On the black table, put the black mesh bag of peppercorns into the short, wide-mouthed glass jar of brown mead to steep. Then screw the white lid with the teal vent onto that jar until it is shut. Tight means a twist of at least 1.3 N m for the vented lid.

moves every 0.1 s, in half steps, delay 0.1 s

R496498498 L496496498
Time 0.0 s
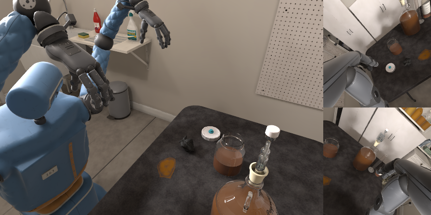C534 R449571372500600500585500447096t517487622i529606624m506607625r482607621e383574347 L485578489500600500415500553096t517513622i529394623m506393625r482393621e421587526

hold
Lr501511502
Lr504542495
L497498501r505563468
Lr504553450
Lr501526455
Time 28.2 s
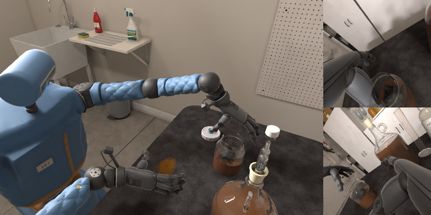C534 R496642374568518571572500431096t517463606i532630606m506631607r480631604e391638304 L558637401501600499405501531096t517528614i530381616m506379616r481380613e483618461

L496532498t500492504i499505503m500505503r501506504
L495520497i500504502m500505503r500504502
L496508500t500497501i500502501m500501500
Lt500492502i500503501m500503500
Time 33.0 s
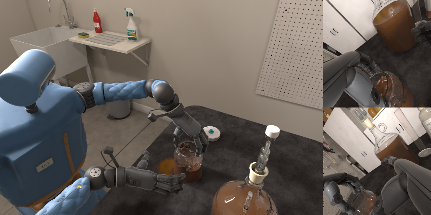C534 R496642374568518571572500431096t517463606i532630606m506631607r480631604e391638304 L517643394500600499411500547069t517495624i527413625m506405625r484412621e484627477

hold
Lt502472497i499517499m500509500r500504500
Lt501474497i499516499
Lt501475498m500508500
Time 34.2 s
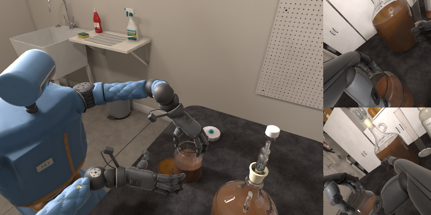C534 R496642374568518571572500431096t517463606i532630606m506631607r480631604e391638304 L517643394500600500412500547070t517495624i527413625m506405625r484411621e484627477

Lt502472498i499517499m500509500
hold
hold
L497496501t502471497i499518499m500510500
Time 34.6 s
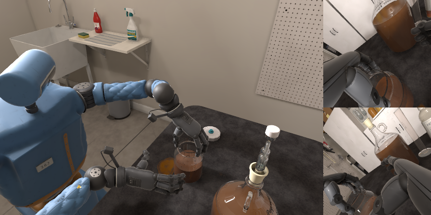C534 R496642374568518571572500431096t517463606i532630606m506631607r480631604e391638304 L517643394500600500412500547070t517495624i527413625m506405625r484411621e484627477

Lt502470496r500505500
Lt502469496i498519498
hold
Lt502470496m500510499
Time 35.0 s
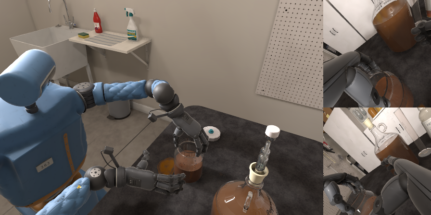C534 R496642374568518571572500431096t517463606i532630606m506631607r480631604e391638304 L517643394500600500412500547069t517494624i527413625m506405625r484411621e484627477

Lt502472497i499518499
Lt502473498i499517499r500504500
Lt502474498i499516499m500509500
Lt502476498i499515499m500508500
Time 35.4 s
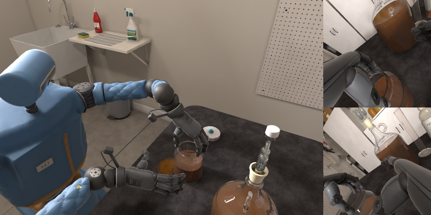C534 R496642374568518571572500431096t517463606i532630606m506631607r480631604e391638304 L517643394500600500412500547069t517495624i527413625m506405625r484411621e484627477

hold
Lt502477499
Li499514500
Lt502478499
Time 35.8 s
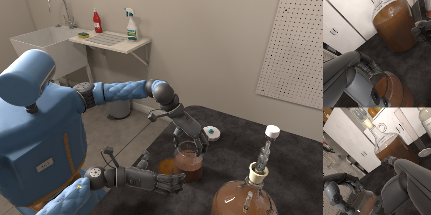C534 R496642374568518571572500431096t517463606i532630606m506631607r480631604e391638304 L517643394500600500412500547070t517495624i527413625m506405625r484411621e484627477

Lt502477498i499514499
Lt502473498i499517499m500509500
Lt502470497i498518499m500510500
Lt502471497
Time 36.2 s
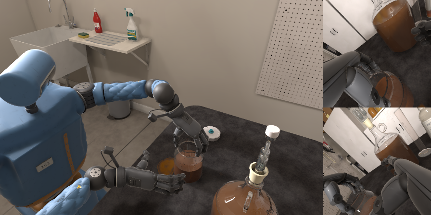C534 R496642374568518571572500431096t517463606i532630606m506631607r480631604e391638304 L517643394500600500412500547070t517495624i527413625m506405625r484411621e484627477

hold
hold
hold
hold
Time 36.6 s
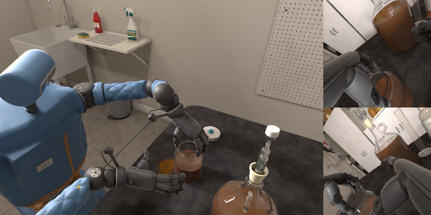C534 R496642374568518571572500431096t517463606i532630606m506631607r480631604e391638304 L517643394500600500412500547069t517495624i527413625m506405625r484411621e484627477

Lt502473497m500509499
hold
hold
Lt502474498i499517499m500509500
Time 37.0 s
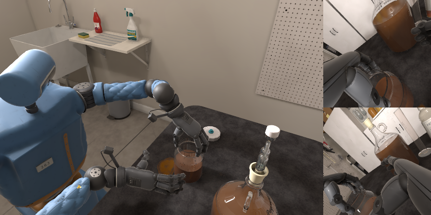C534 R496642374568518571572500431096t517463606i532630606m506631607r480631604e391638304 L517643394500600500412500547069t517495624i527413625m506405625r484411621e484627477

hold
Lt502476498i499515499m500508500
Lt502477498
hold
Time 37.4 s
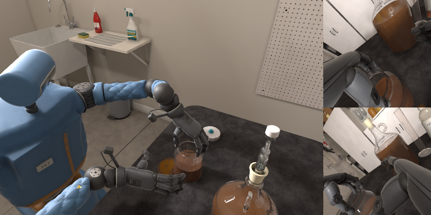C534 R496642374568518571572500431096t517463606i532630606m506631607r480631604e391638304 L517643394500600500412500547070t517495624i527413625m506405625r484411621e484627477

hold
hold
hold
hold
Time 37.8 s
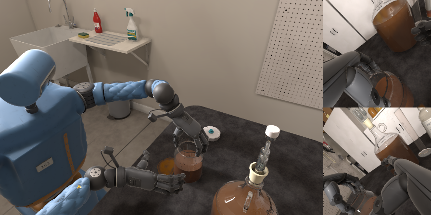C534 R496642374568518571572500431096t517463606i532630606m506631607r480631604e391638304 L517643394500600500412500547070t517495624i527413625m506405625r484411621e484627477

Lt502478499i499514499
hold
hold
Lm500507500r500503500
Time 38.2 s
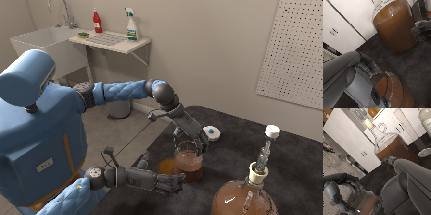C534 R496642374568518571572500431096t517463606i532630606m506631607r480631604e391638304 L517643394500600500412500547070t517495624i527413625m506405625r484411621e484627477

hold
Lt502477499m500508500
hold
Lt502476498i499515499r500504500
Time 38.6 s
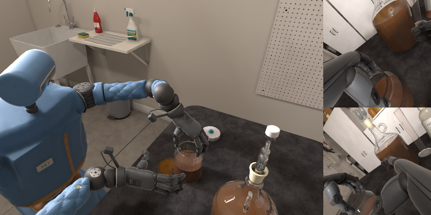C534 R496642374568518571572500431096t517463606i532630606m506631607r480631604e391638304 L517643394500600500412500547070t517495624i527413625m506405625r484411621e484627477

Lt502474498i499516499
Lt502473498m500509500
hold
hold
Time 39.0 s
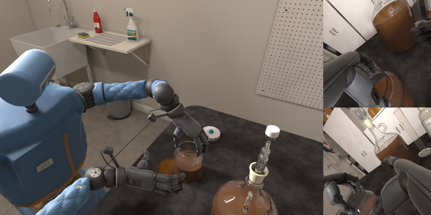C534 R496642374568518571572500431096t517463606i532630606m506631607r480631604e391638304 L517643394500600500412500547070t517495624i527413625m506405625r484411621e484627477

hold
hold
hold
hold
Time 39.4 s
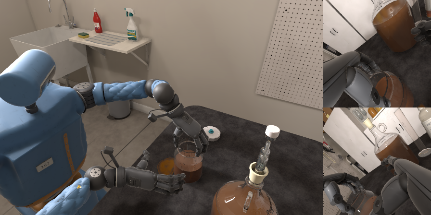C534 R496642374568518571572500431096t517463606i532630606m506631607r480631604e391638304 L517643394500600500412500547070t517495624i527413625m506405625r484411621e484627477

hold
hold
hold
hold
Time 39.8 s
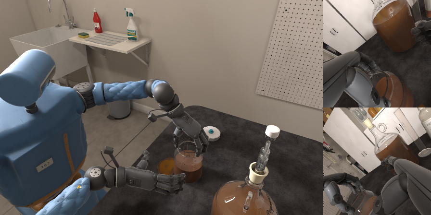C534 R496642374568518571572500431096t517463606i532630606m506631607r480631604e391638304 L517643394500600500412500547070t517495624i527413625m506405625r484411621e484627477

hold
hold
Lt501473497i499517499
hold
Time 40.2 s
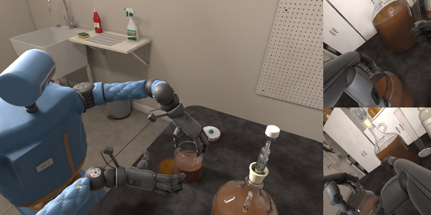C534 R496642374568518571572500431096t517463606i532630606m506631607r480631604e391638304 L517643394500600500412500547070t517495624i527413625m506405625r484411621e484627477

hold
hold
Lt501475498i499516499
hold
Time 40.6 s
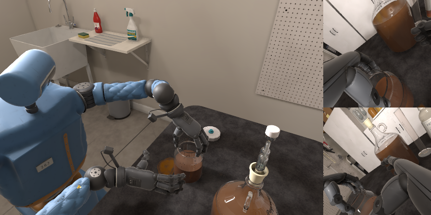C534 R496642374568518571572500431096t517463606i532630606m506631607r480631604e391638304 L517643394500600500412500547069t517495624i527413625m506405625r484411621e484627477

Lt501477498i499515499m500508499
Li499514499
Lt501478499
Lm500507500
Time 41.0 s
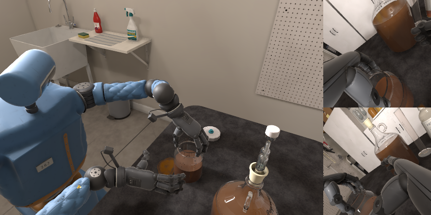C534 R496642374568518571572500431096t517463606i532630606m506631607r480631604e391638304 L517643394500600500412500547070t517495624i527413625m506405624r484411621e484627477

Lt501479499i499513500
hold
hold
Lt501477498i499514499
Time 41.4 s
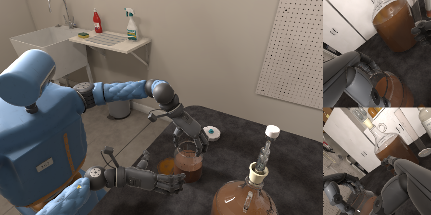C534 R496642374568518571572500431096t517463606i532630606m506631607r480631604e391638304 L517643394500600500412500547070t517495624i527413625m506405624r484411621e484627477

Lt501476498i499515499m500508500
hold
hold
hold
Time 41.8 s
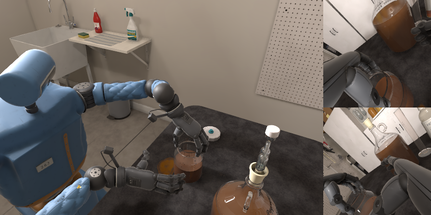C534 R496642374568518571572500431096t517463606i532630606m506631607r480631604e391638304 L517643394500600500412500547070t517495624i527413625m506405624r484411621e484627477

hold
Lt501478499i499514500
hold
hold
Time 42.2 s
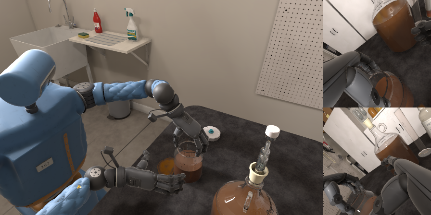C534 R496642374568518571572500431096t517463606i532630606m506631607r480631604e391638304 L517643394500600500412500547070t517495624i527413625m506405624r484411621e484627477

Lt501477498
Lt501475498i499515499
hold
hold
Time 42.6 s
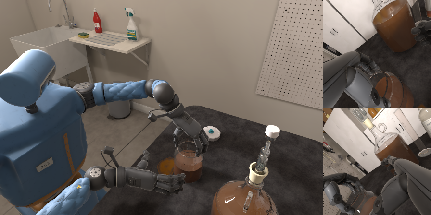C534 R496642374568518571572500431096t517463606i532630606m506631607r480631604e391638304 L517643394500600500412500547070t517495624i527413625m506405624r484411621e484627477

hold
hold
hold
hold
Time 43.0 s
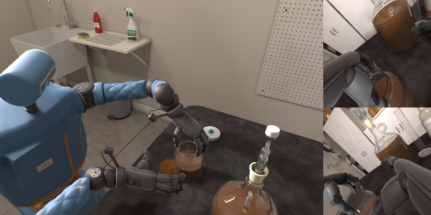C534 R496642374568518571572500431096t517463606i532630606m506631607r480631604e391638304 L517643394500600500412500547070t516495624i527413625m506405624r484411621e484627477

hold
hold
hold
hold
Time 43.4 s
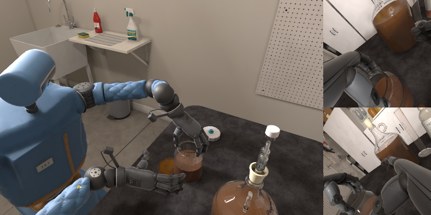C534 R496642374568518571572500431096t517463606i532630606m506631607r480631604e391638304 L517643394500600500412500547070t516495624i527413625m506405624r484411621e484627477

hold
hold
hold
hold
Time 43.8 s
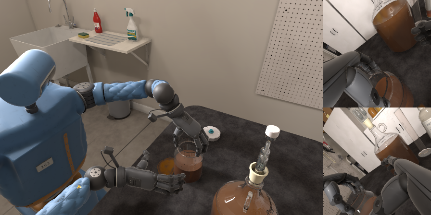C534 R496642374568518571572500431096t517463606i532630606m506631607r480631604e391638304 L517643394500600500412500547070t516495624i527413625m506405624r484411621e484627477

hold
hold
hold
Lt503476498
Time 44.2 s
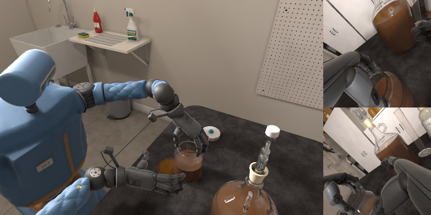C534 R496642374568518571572500431096t517463606i532630606m506631607r480631604e391638304 L517643394500600500412500547070t516495624i527413625m506405624r484411621e484627477

hold
hold
hold
hold
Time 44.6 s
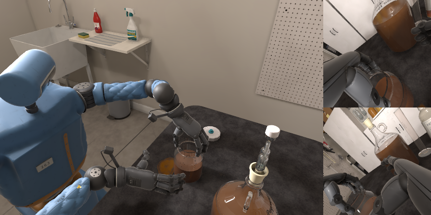C534 R496642374568518571572500431096t517463606i532630606m506631607r480631604e391638304 L517643394500600500412500547070t517495624i527413625m506405624r484411621e484627477

hold
Lt502477499i499514499
hold
hold
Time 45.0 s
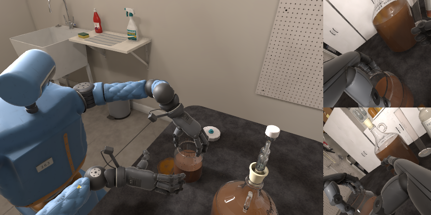C534 R496642374568518571572500431096t517463606i532630606m506631607r480631604e391638304 L517643394500600500412500547070t517495624i527413625m506405624r484411621e484627477

hold
hold
Lt502475498i499515499
Lt502474498i498516499
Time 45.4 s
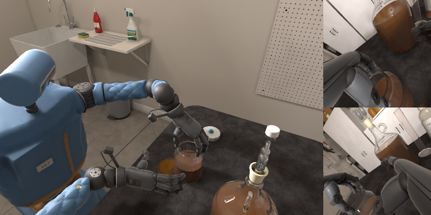C534 R496642374568518571572500431096t517463606i532630606m506631607r480631604e391638304 L517643394500600500412500547070t517495624i527413625m506405624r484411621e484627477

Lt502473498m500509500
Lt502474498
Lm500508500
hold
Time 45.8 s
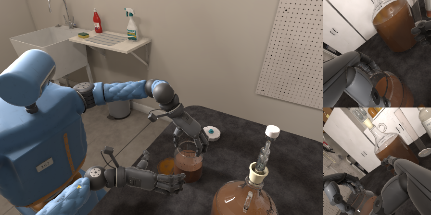C534 R496642374568518571572500431096t517463606i532630606m506631607r480631604e391638304 L517643394500600500412500547069t517495624i527413625m506405625r484411621e484627477

hold
hold
hold
hold
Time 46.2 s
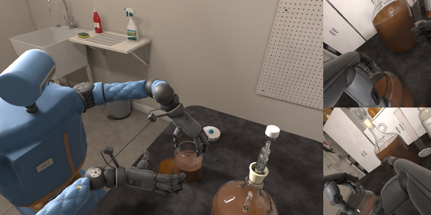C534 R496642374568518571572500431096t517463606i532630606m506631607r480631604e391638304 L517643394500600500412500547070t517495624i527413625m506405625r484411621e484627477

L497492501
hold
hold
hold
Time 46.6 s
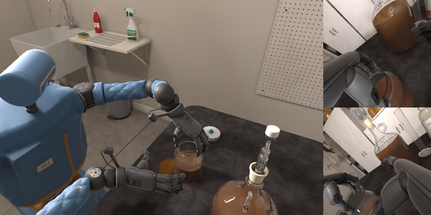C534 R496642374568518571572500431096t517463606i532630606m506631607r480631604e391638304 L517643394500600500412500547070t517495624i527413625m506405625r484411621e484627477

L497492501500500500500
hold
hold
hold
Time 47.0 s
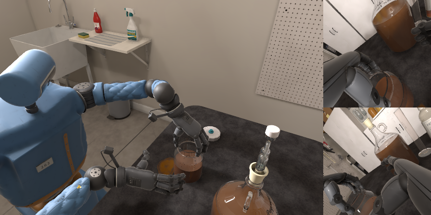C534 R496642374568518571572500431096t517463606i532630606m506631607r480631604e391638304 L517643394500600500412500547070t517495624i527413625m506405625r484411621e484627477

Lt501475498i499515499
R500504504 L497496501t500487500i499508500m500504500r500502500
R508514511e509536513 Lt500499500i500501500m500501500r500499500
R517530520e516562526 L497496501t500501500i500499500m500499500
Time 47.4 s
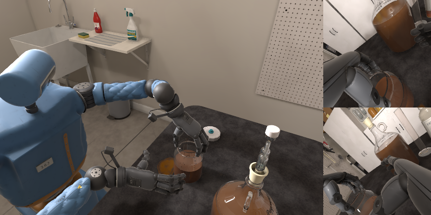C534 R496643375568518571572500431096t517463606i532630606m506631607r480631604e391638304 L517643394500600500412500547070t517495624i527413625m506405625r484411621e484627477

R524544528e521578539 Lt500501500i500498500m500498500r500498500
R532550538e522588554 Lt500502500i500498500m500498500r500498500
R539550544501500498500e524588568 Lt500502500i500498500m500497500r500497500
R542546546e526564569 Lt500509500i501492500m500492500r499491500
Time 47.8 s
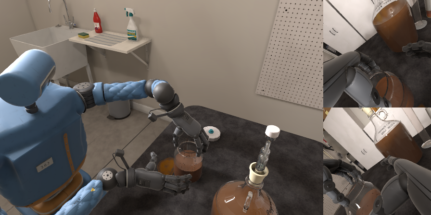C534 R503653382568518571572500431096t517463606i532630606m506631607r480631604e396654312 L517643394500600500412500547075t517498624i528410625m506402625r483409621e484627477

R542534546e531532564 Lt500513498i501488500m500487498r499486500
R539520544e532514556 L497492501500494500500t500517495i502482496m500484494r498483498
R532512538e527506549 L496480500501484498500t500518493i502482493m500487493r498482494
R526508529e522500540 L496466500501476498500i501487493m500489493r499489495
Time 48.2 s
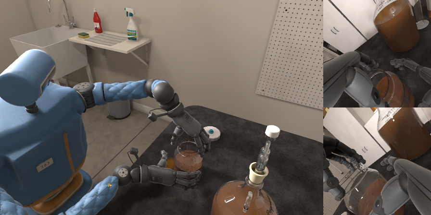C534 R512660392568517571572500431096t517463606i532630606m506631607r480631604e402663326 L517642394500600500410500543096t517513621i529394623m506388621r482392620e484627476

R518500522 L493456501500470500500m500495497r499493496
R509500513t500505504i499495505m500495505r501495505 L495464502500466500500m500499500
R502498505 L496476500500464500500m500502502e497476470
Rm500495504r501494505 L496484500500466500500e495468473
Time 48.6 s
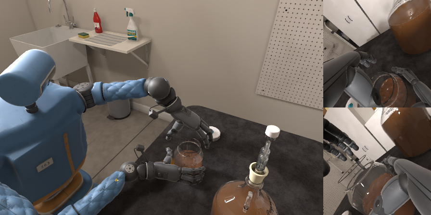C534 R516662396568517571572500431096t517465608i532628608m506629610r480629606e405663332 L516635394500600500402500521096t517523617i530384617m506381617r481383615e484622471

Rt500503503i499495504m500494504r501494505 L495486502501466498500e494466477
Rt500504504i499495504m500494504r501494504 L496488503501466498500e493468479
Rt500504505i499495504m500495504r501494504 L495488502500466500500e492468476
Rt500504504i499495504m500496504r501494504 L495488502500466500500e491468473
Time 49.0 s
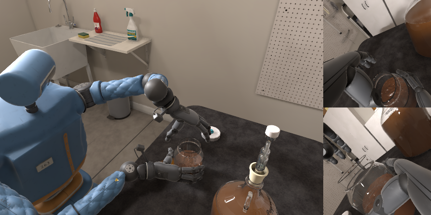C534 R516661396568517571572500431096t517470613i531621614m506622615r481621612e405663333 L516633395501600500400501495096t517523617i530384617m506383619r481383615e483614467

Rt500503502i499494504m500496504r501495504 L495486502500466500500e490470470
Rt500503500i499494504m500495503r501495503 L495486502500466500500e488468470
Rt500502500i500499500m500494503r501495503 L495488502500466500500e487468473
Rt500502500m500494503r501494503 L495488502500466500500e484464474
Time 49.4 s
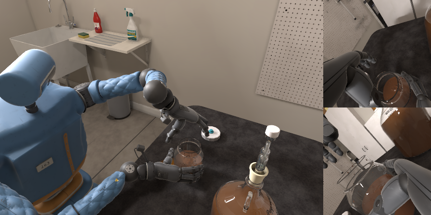C534 R516661396568517571572500431096t517476617i530617617m506617619r481615617e405663333 L516631395500600500405500469096t517523617i530384617m506383619r481383615e480607462

Rt500504501m500495503e502500501 L495488502500466500500e480460472
Rt500505502m500495503r500501500 L496486504500466500500e478460471
Rt500505503i500501500m500501500r500501500 L496486504500466500500e477460466
Rt500504503m500501499 L494486504500468500500e475462465
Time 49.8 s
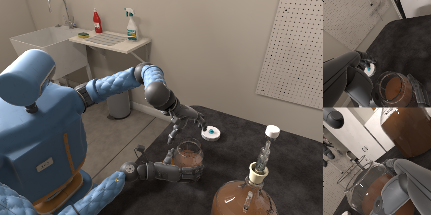C534 R516661396568517571572500431096t517480618i530617616m506612622r481612618e405663333 L515629396500600500417500445096t517523617i530384617m506383619r481383615e476598457

Rt500504502 L495488502503468499500e473470464
R497498501t500506503 L496488503501468498500e475474461
R498502499r500499500 L495488502500472500500e479484465
R498502499 L495490502500482500500e487492473
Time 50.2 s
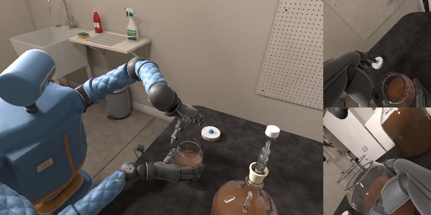C534 R516662396568517571572500431096t517485621i530619616m506614621r481613618e405663333 L515627396500600501433500426096t517523617i530384617m506383619r481383615e471590451

Rt499501500i500497501r500498501 Le493496483
R498500499t499514503i499491504m500495501r500497501 L497498501500498500500
Rt500528505i499485506m500491502r500495502
Rt501537504i499482506m500489502r500493502
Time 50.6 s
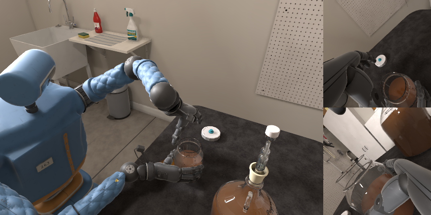C534 R516662396568517571572500431096t517490622i530615618m506612621r482612619e405663333 L515626396500600501437500422096t517523617i530384617m506383619r481383615e468588449

Ri499483505m500489502
Ri499484505r500493502
Rt500532503i500485505r500493502 L497500501
Ri500486505r500493502
